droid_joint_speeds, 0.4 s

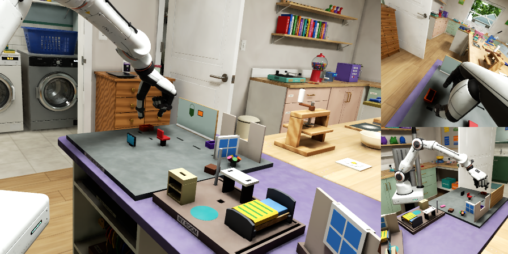R joints -67 30 85 -22 30 36, 341 709 93, -15 20 -97, 77 63 1, 37, tips 21 26 176, 21 107 178, 9 62 105, -14 57 94, -30 55 85. Torso joints 403. Base. Camera 473 -488 378, 2 97 -26, 100 1 10

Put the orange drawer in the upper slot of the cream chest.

[-0.06, 0.16, -0.11, -0.05, -0.05, 0.14, 0.72, 0.000, 0.000, 0.000, 0.000, 0.000, 0.000, 0.000, 0.000, 0.000, 0.000, 0.000, 0.000, 0.000, 0.000, 0.000, 0.000, 0.000, 0.000, 0.000]
